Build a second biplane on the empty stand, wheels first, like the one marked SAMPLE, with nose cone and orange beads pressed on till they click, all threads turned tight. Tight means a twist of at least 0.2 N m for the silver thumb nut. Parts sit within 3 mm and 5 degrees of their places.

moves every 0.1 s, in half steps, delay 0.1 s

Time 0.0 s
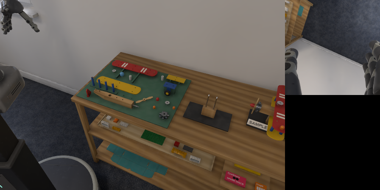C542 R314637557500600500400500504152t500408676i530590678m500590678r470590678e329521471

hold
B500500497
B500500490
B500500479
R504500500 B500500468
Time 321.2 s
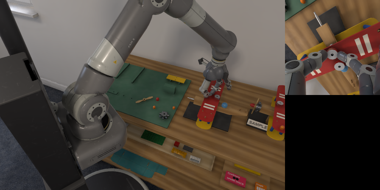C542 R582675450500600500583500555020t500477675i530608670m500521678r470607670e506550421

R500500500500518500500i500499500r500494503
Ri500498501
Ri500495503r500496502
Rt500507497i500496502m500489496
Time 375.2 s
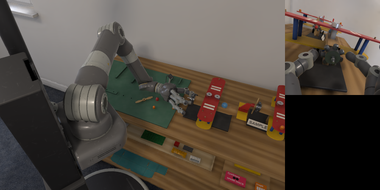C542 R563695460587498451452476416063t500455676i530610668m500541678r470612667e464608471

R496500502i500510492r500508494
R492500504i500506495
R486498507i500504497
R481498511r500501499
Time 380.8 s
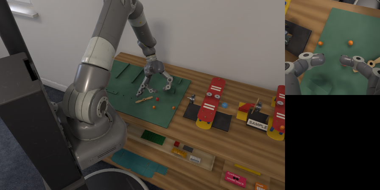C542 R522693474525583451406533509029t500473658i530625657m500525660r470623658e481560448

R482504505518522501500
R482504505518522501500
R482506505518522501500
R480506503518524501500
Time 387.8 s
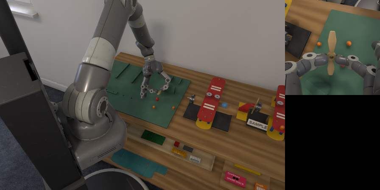C542 R522693474530578445407536500012t500479658i530595677m500515660r470596676e480563451

R541486488456456492500
R541490488454456492500
R541490488452456490500
R543492486451458488500
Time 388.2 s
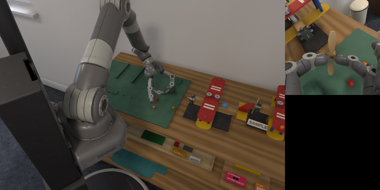C542 R531690471553556436415532457012t500479658i530595677m500515660r470596676e474571458

R545494484449458485500
R549502482449458484500
R551512482449458480500
R545522482455464480500
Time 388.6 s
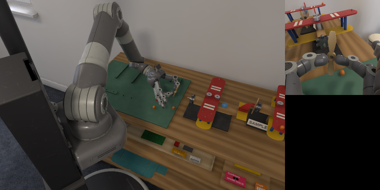C542 R543689467577525441437516424012t500479658i530595677m500515660r470596676e464584465

R537526486463470482500
R527526489475478487500
R516522493484488491500
R506514496492494496500
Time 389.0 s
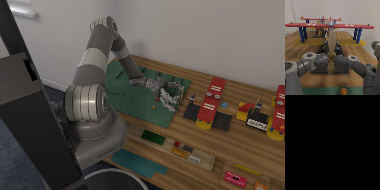C542 R550694465589503454454501411012t500479658i530595677m500515660r470596676e457601471

hold
R500500498
hold
hold
R504500496
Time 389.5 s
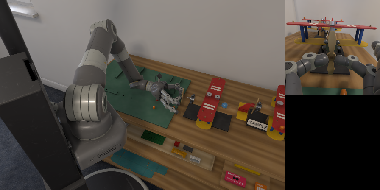C542 R551695465590500456456500410012t500479658i530595677m500515660r470596676e456604471

R510500494
R516500493
R518500491502500498500
R520500491
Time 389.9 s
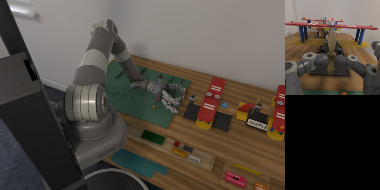C542 R553695464589500455455500411012t500479658i530595677m500515660r470596676e457604471

R520500491500500500500
R516498493
R512498495
R508500496m500492496r500499501
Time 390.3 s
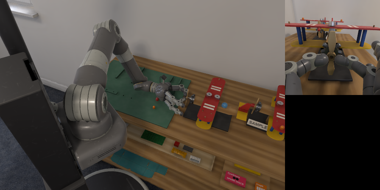C542 R557695462589500455455501411012t500479658i530595677m500515660r470596676e460605471

R504500496
R502500498
hold
hold
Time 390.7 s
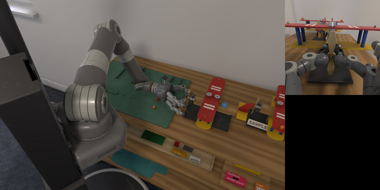C542 R558695461589500455455501411012t500479658i530595677m500514660r470595677e461605471

hold
R502500500
hold
R502500498
R504500496
R506500496
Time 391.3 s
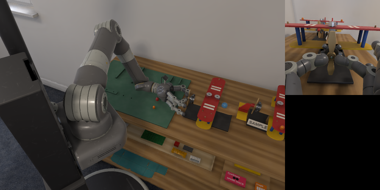C542 R559695461589500455455501411012t500479658i530595677m500514660r470595677e461605471

R506500496
R506500498
R504500498
R502500498
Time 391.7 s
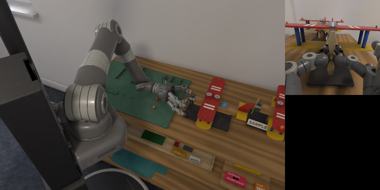C542 R560695460589500455455501411012t500479658i530595677m500514660r470595677e462605471

R502500498
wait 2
Rt500502499m500496498
Rt500501500m500499500
Rt500498500m500502500
Rt500497500m500503500
Rt500495500m500505500
Rt500495500i500509496m500507500r500509496
Rt500498500i500517491r500517491
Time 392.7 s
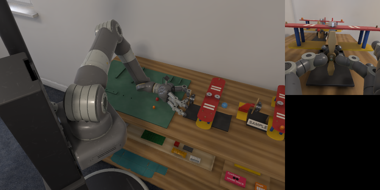C542 R560695460589500455455501411017t500477658i530595677m500517660r470595677e462605471

Ri500517490r500518489
Ri500515490r500514491
Ri500513491r500512491
R498500502t500501500i500512490r500511491
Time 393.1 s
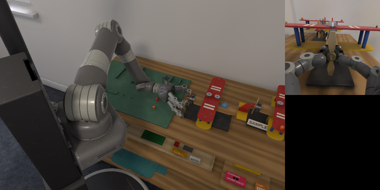C542 R560695460589500455455501411025t500474658i530612667m500522660r470612667e462605471

R494500502i500509493r500508493
R486498505500504504500
R477498513501508512500
R469496519507516522500t500498500m500503500
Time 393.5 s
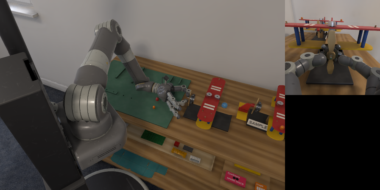C542 R559695461589501454454500411024t500475658i530624657m500522660r470623658e461604471

R461496520510524535500r500501499
R457494522516530547500m500502500
R455494524523534557500
R455494526531536562500
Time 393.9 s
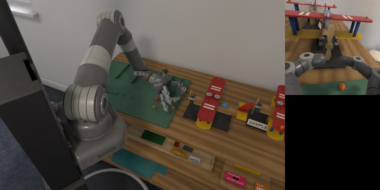C542 R550695465577526442441494419028t500474658i530624657m500525660r470624657e468590467

R453494526537534562500
R451496524545530558500
R449498522554528553500
R447502521560526547500
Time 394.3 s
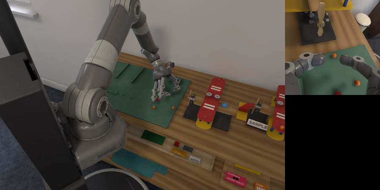C542 R538695471540570441428484432028t500473658i530624657m500525660r470625657e485571454

R445508521564524541500
R447514519563522531500
R453518516557518523500
R461518512545514516500
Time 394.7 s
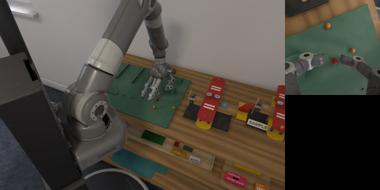C542 R527697476511595470421490439028t500473658i530624657m500525660r470625657e498555434

R474516507532510510500
R486512503518506505500
R494506500508502504500
hold
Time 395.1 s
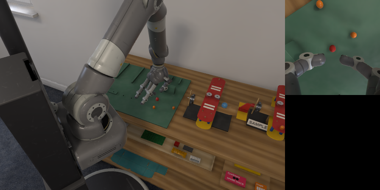C542 R519701479501600499416500445028t500473658i530624657m500525660r470625657e502551425

hold
hold
R500506500
R500512500
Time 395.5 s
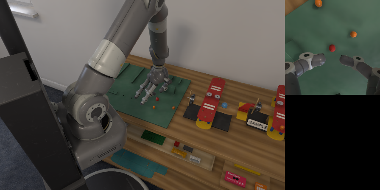C542 R519701479500600500416500445028t500473658i530624657m500525660r470625657e503551425

R500520500
R498526500
R498534500
R500536500
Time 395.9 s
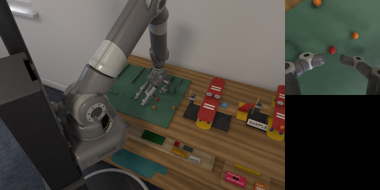C542 R518705479499600500416499445028t500473658i530624657m500525660r470625657e505554427

R500530500
R500522500
R498514500
R498506500
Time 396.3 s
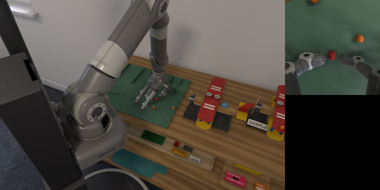C542 R518712479499600500416499445028t500473658i530624657m500525660r470625657e506558430

hold
hold
Rt500505500m500496500
Rt500506500m500495500
Rm500495500
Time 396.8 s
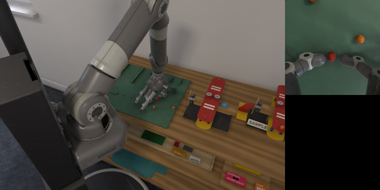C542 R518713479500600500416500445027t500474658i530624657m500524660r470625657e506559431

Rt500504500m500495500
Rt500503500m500495500
Rm500495500
Rt500503500m500495500
